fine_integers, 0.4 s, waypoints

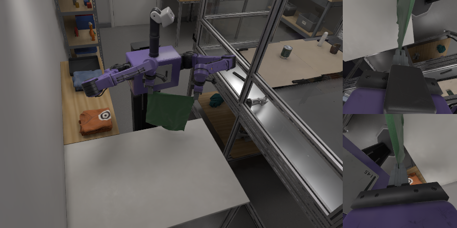R 257 -100 351, -9 5 -99, 86 -50 -10, 2. L 400 145 351, -9 5 -100, -86 50 10, 2. Base. Camera 1357 -528 1329, -63 34 -70, 41 91 7
25718,-9969,35054,-26415,-15268,772,215,40033,14531,35129,15400,-26749,-1310,177,0,0,0

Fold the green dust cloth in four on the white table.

26163,-10315,33887,-26498,-15328,751,0,40540,14288,33990,15423,-26815,-1233,0,5,1,-2
